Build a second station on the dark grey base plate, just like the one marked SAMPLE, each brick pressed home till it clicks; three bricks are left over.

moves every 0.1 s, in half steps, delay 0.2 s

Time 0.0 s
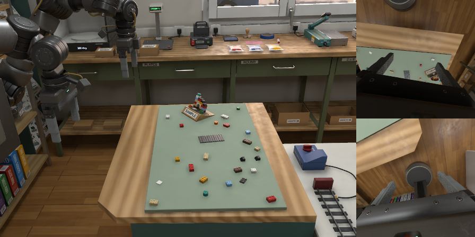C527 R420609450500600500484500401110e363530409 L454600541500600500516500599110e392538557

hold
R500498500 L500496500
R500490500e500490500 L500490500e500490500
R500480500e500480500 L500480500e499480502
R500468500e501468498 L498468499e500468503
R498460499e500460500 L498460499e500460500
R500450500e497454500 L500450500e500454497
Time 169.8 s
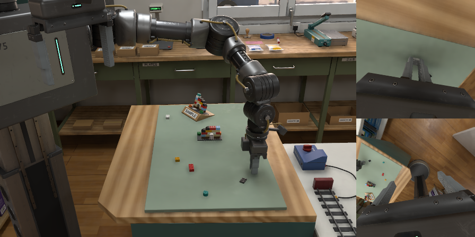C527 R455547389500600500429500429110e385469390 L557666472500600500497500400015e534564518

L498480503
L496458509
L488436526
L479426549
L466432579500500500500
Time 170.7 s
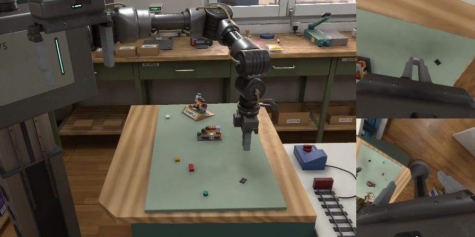C527 R455547389500600500429500429110e385469390 L551649486501600500497500400015e530555538

L444506633500502500500
L449510616
L459512596
L470512567
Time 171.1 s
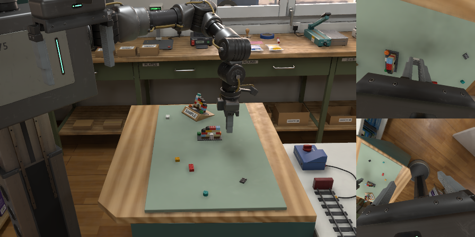C527 R455547389500600500429500429110e385469390 L540648513500600500497500400015e518555564

L482514541
L493510520
L497508508
L500504500
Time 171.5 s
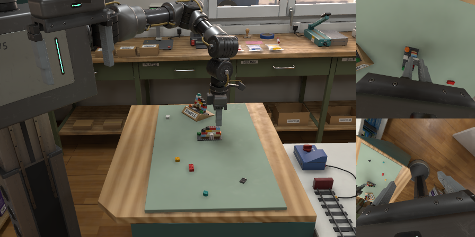C527 R455547389500600500429500429110e385469390 L534650527500600500497500400015e509555575

hold
L500500500
hold
hold
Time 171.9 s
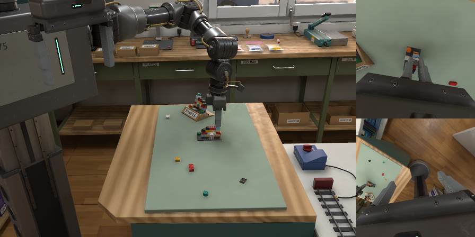C527 R455547389500600500429500429110e385469390 L534652528500600500497500400015e508555576

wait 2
L501508498
L501512498
L498510499
L496502499
L499502502
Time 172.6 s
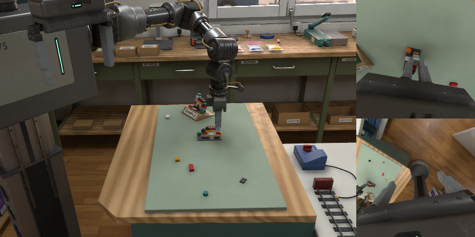C527 R455547389500600500429500429110e385469390 L534653528500600500497500400015e509555575

L503502502
L500502503
L496502502
L498502503
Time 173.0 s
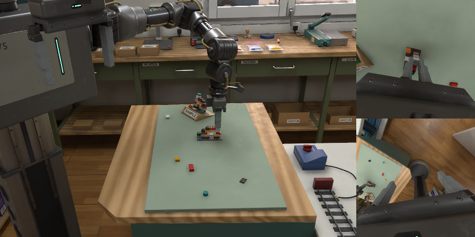C527 R455547389500600500429500429110e385469390 L534653528500600500497500400015e509555575

L503504502
L503508502500500503500
L500512500
L500518500
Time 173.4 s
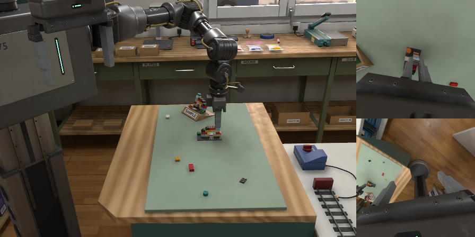C527 R455547389500600500429500429110e385469390 L534653528500600499497499400015e509555575

L500524500
hold
L500522500499500504500
hold
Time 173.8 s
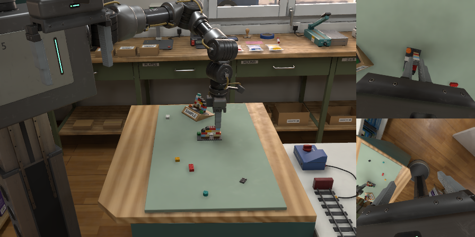C527 R454547389500600500429500429110e385469390 L534653528500600500497500400015e509555575

hold
hold
hold
L500512500500500500500
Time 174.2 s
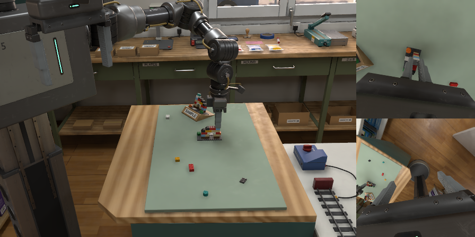C527 R454547389500600500429500429110e385469390 L534653528499600500497500400015e509555575

L500502500501500498515
L500500500501500498507
hold
hold
hold
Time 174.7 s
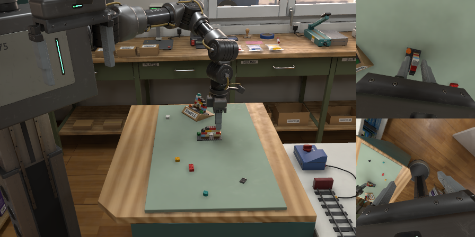C527 R455547389500600500429500429110e385470390 L534654528500600500497500400030e509555575

hold
L500498500
L502484501
L501468498500498500506e488502509
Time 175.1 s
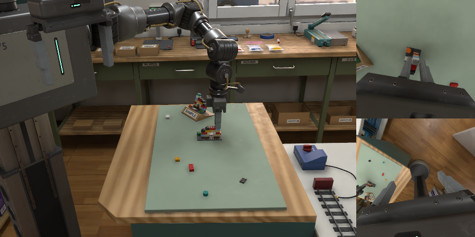C527 R455547389500600500429500429110e385469390 L534653528500600500497500400022e509555575

L501466488500494500500
L503474472500488500500
L510486443500478500500
L517496416500466500500
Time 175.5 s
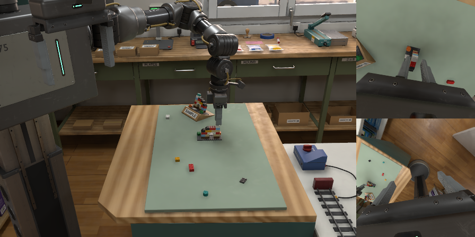C527 R455547389500600500429500429110e385470390 L534648527500600500500500400028e508555576

Re500498500 L524500386500454500500e572494406
L526502367500446500500
L530506355500442500500
L525520355500440500500
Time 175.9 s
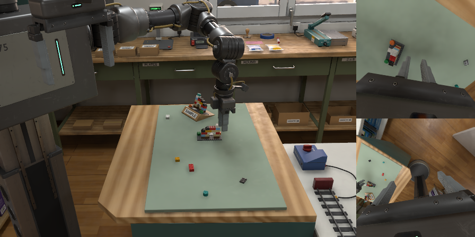C527 R455547389500600500429500429110e385470390 L537647510500600500524500403028e517555565

L526534353500440500500
L526546360500440500500
L524550373500446500500
L521548394498456499500e516528387
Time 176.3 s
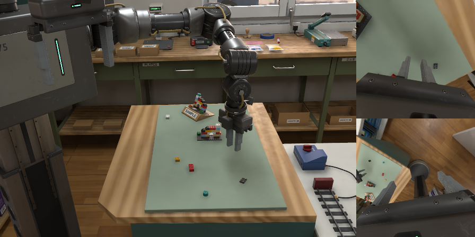C527 R455547389500600500429500429110e385470390 L543652481500600500560500420028e530556538

L515538426498470499500
L509526454498480499500
L504516481
L502508494
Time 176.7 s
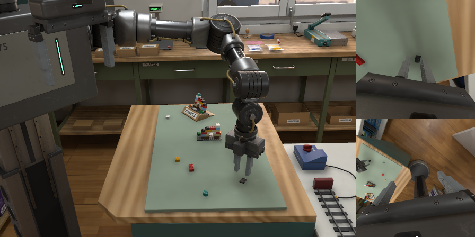C527 R455547389500600500429500429110e385469390 L546660462499600500579501439028e534562515

hold
hold
hold
hold
hold
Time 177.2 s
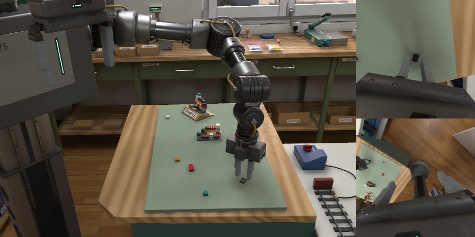C527 R455547389500600500429500429110e385469390 L546662461500600500581500441028e534563512

hold
L499508502500498500500
L500518500
L500522500500498500500
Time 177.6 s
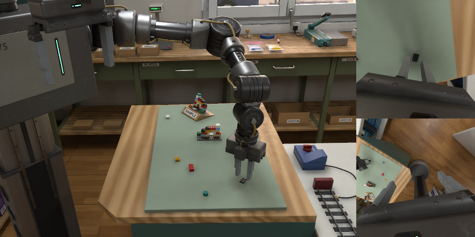C527 R455547389500600500429500429110e385469390 L546662461500600500581500441028e534563512

L500520500
L500514500
L500508500
hold
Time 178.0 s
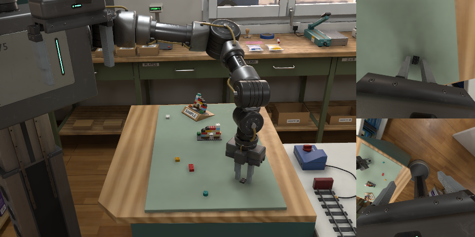C527 R455547389500600500429500429110e385469390 L546666461500600500582500442028e534566512

L499500502500500500479
hold
hold
hold
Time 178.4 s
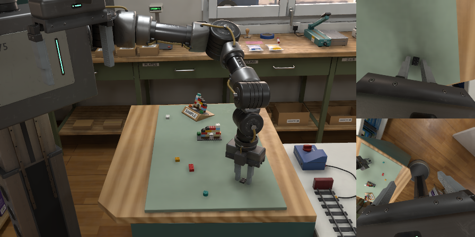C527 R455547389500600500429500429110e385469390 L546667461500600500582500442027e534566511

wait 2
L500496500
L499480502
L497460508500502500500
L492436524500510500500
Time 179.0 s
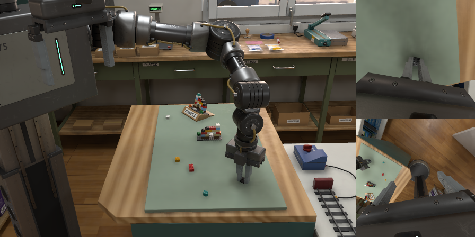C527 R455547389500600500429500429110e385469390 L546666461500600500582500442015e534566512

L486422547500520500500
L480422575500532500500
L472436599500540500500
L465456621502550501500
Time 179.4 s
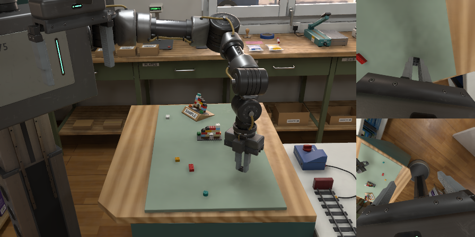C527 R455547389500600500429500429110e385469390 L545656465500600500578500437015e534560519

L463476631502554501500
L462490639502558501500
L462498639500558500500
L462500636500558500500
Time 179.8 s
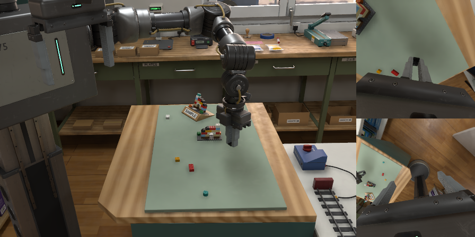C527 R455547389500600500429500429110e385469390 L539646487500600500555500416015e529555542

L462500629500554500500
L467500612500548500500
L474502593502540501500
L482510564502528501500
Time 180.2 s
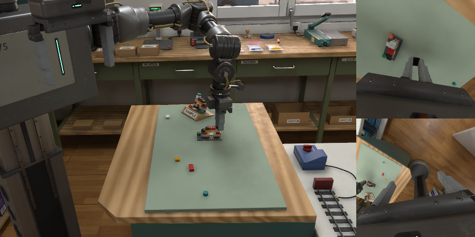C527 R455547389500600500429500429110e385469390 L532646513500600500519500402015e516555567

L489520539500518500500e471506526
L494528518500508500500e488506509
L498530506e500506497
L500522500
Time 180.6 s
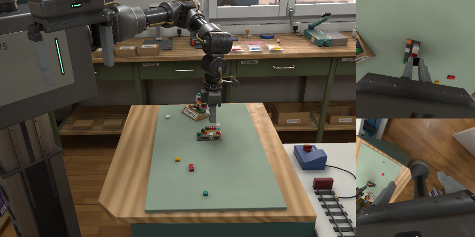C527 R455547389500600500429500429110e385470390 L528648528500600500498500400015e506555578

L501514498
hold
hold
hold
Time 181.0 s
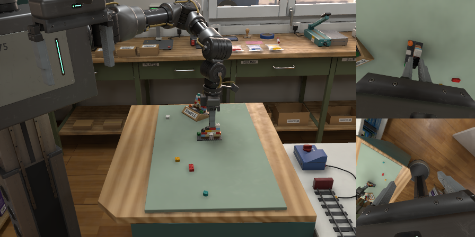C527 R455547389500600500429500429110e385470390 L528652529500600500497500400015e506555578

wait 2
L500502500
L503504500
L503504500
L500504500500500500515
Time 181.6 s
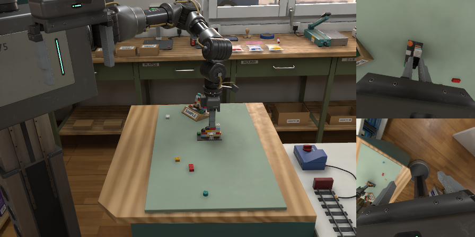C527 R455547389500600500429500429110e385470390 L528653529500600500497500400015e506556578

L500502500500500500505
hold
hold
hold
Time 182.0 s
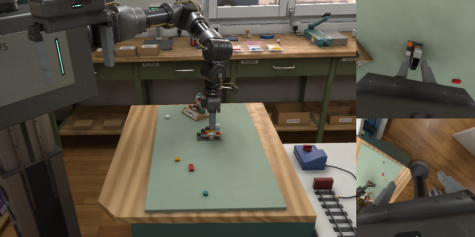C527 R455547389500600500429500429110e385470390 L529653529500600500497500400030e507556577

hold
hold
hold
hold
L500496500
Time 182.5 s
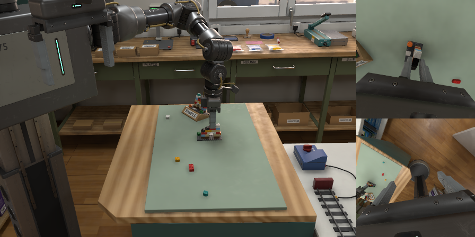C527 R455547389500600500429500429110e385470390 L529653529500600500497500400020e507556577

L500490500
L498488499
L497488500
hold
L500496500
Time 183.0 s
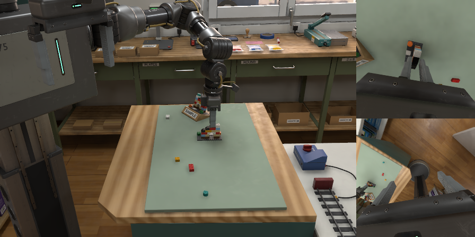C527 R455547389500600500429500429110e385470390 L529652528500600500497500400020e506555578

L500498500
hold
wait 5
L500500500500500500487
hold
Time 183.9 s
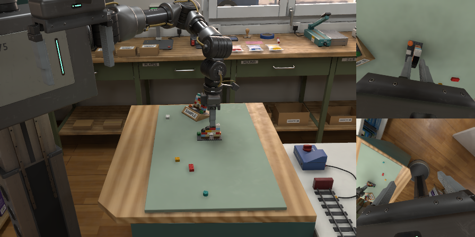C527 R455547389500600500429500429110e385470390 L529651529500600500497500400020e506555578

hold
hold
L498502499
L498506499
L498508499
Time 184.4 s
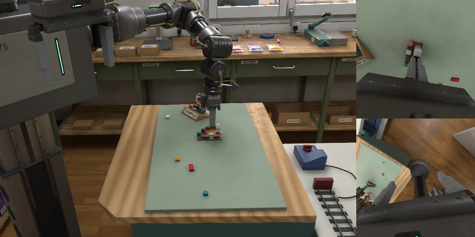C527 R455547389500600500429500429110e385470390 L529651529500600500497500400004e506555578

L500508500
L501506498
L502506497
hold
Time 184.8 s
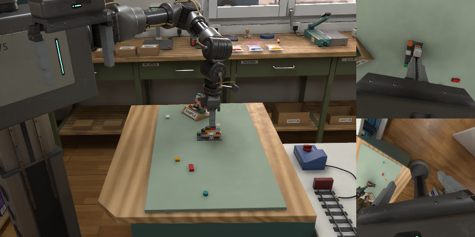C527 R455547389500600500429500429110e385470390 L529652529500600500497500400004e506555578

L502504504
L502502504
L501502498
L500502497
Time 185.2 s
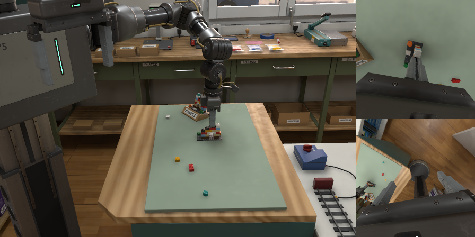C527 R454547389500600500429500429110e385470390 L529652529500600500497500400004e507555577

L499502502
hold
L498502499
L498506496
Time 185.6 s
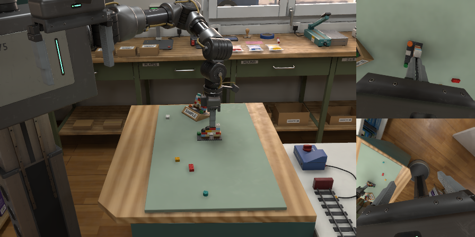C527 R455547389500600500429500429110e385470390 L529652529500600500497500400004e507555578

L498510499
L499516502
L499524502
L497526500
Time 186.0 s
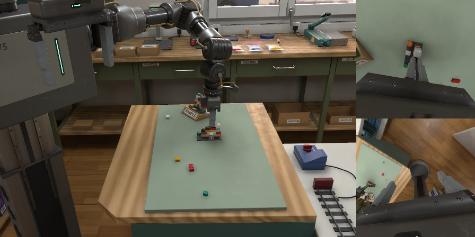C527 R455547389500600500429500429110e385469390 L529652528500600500497500400004e507555577

L498524499499498504500
hold
L498524499501500506500
hold
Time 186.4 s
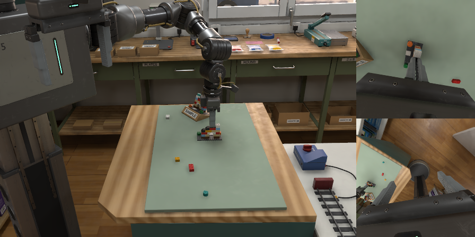C527 R454547389500600500429500429110e385469390 L529653529501600500497500400004e507555577

hold
L500512500499500502500
L500500500498500499500
L500486500
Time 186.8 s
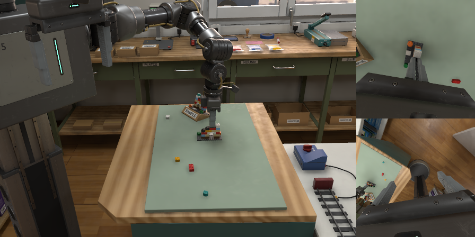C527 R454547389500600500429500429110e385470390 L529653529500600501497501400004e507555577

L500472497500500500524
L495466486500502500500
L491474471500504500500
L490486443500508500500
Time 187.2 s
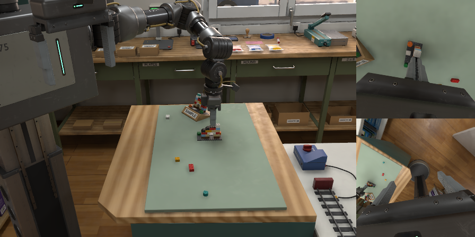C527 R455547389500600500429500429110e385470390 L529650528500600500497500400004e506555578

L489496414500510500500
L486500385500514500500
L481502367502516501500e587498383
L477502356502518501500e585498361
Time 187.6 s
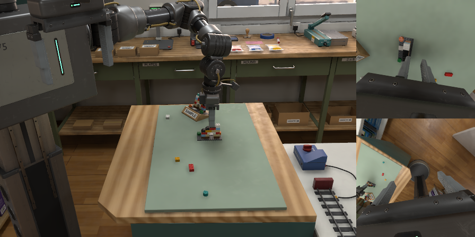C527 R454547389500600500429500429110e385470390 L527647519500600500493500400028e512555572

L476504353500518500500e575498351
L475518352500520500500e562506345
L475530355500520500500e548516341
L478540355499518502500e532526339
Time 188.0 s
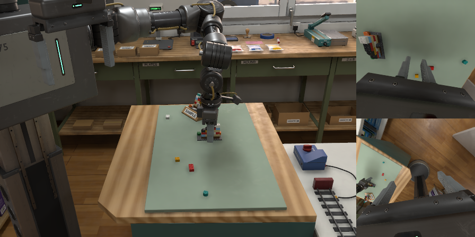C527 R455547389500600500429500429110e385470390 L523647491500600501481501402028e527555546

L479544357497518500500e517526346
L479542373498516499500e505526365
L481536394498514499500
L489526424498510499500
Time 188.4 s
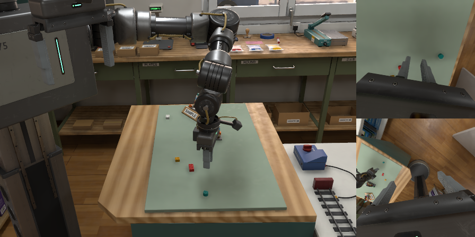C527 R455547389500600500429500429110e385469390 L518655463500600500469500405028e534559515

L493522452
L498514479
hold
L500502500500500500500
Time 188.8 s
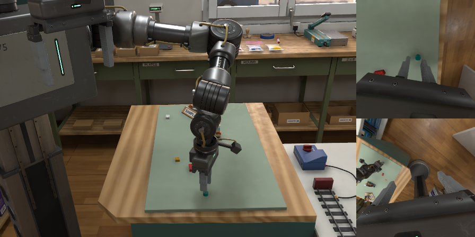C527 R455547389500600500429500429110e385470390 L515661447500600500462500408028e533563497

L500500500
hold
hold
hold
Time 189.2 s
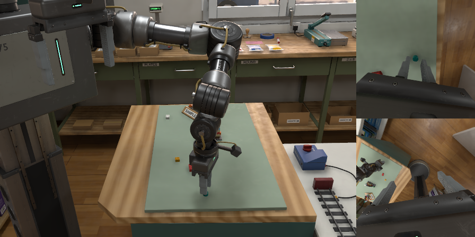C527 R455547389500600500429500429110e385470390 L515661446500600500462500408028e533564496

L499508502
L499516502500498500500
L500520500
L501518498
L501512498
